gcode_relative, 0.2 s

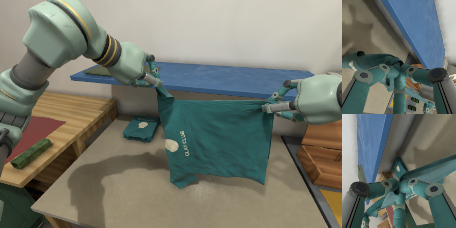R 516 -131 425, 71 44 -55, -65 10 -75, 0, tips 0 -10 144, 5 4 141, -6 5 142. L 524 173 461, 72 -36 -59, 62 -3 78, 0, tips 0 10 144, 5 -5 142, -5 -2 141. Base. Head 14 32. Camera 112 23 619, 82 21 -53, 25 -97 0

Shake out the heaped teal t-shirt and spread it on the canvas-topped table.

T1 G91 G1 X1.5 Y-5.4 Z9.2 A-3.4 B0.1 C-0.3 S11.8
T2 G91 G1 X-2.3 Y-0.5 Z-3.2 A-0.2 B0.6 C0.7 S13.9
